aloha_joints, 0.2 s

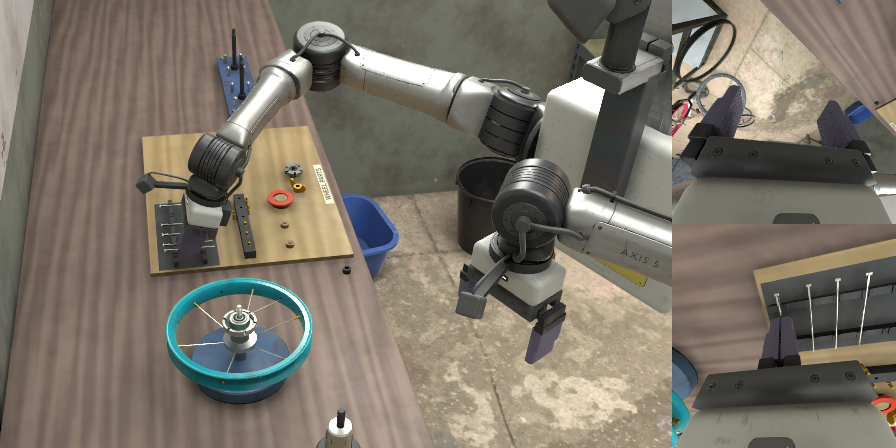R joints 108 67 -117 95 -99 69 58, 556 -484 897, 27 -15 -95, -48 -88 0, 0. L joints 122 32 -98 94 118 -97 62, 500 136 1140, 0 0 -100, 0 -100 0, 94. Torso joints 224. Base. Camera 1157 561 1830, -54 -60 -60, -77 64 5
[2.135, 0.558, -1.712, 1.643, 2.058, -1.699, 1.083, 1.00, 1.884, 1.171, -2.045, 1.657, -1.733, 1.207, 1.016, 0.00, 0.224, 0.000, 0.000, 0.000]

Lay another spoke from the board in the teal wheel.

[2.136, 0.558, -1.712, 1.640, 2.058, -1.701, 1.080, 1.00, 1.950, 1.125, -2.060, 1.725, -1.756, 1.249, 1.157, 0.00, 0.223, 0.000, 0.000, 0.000]
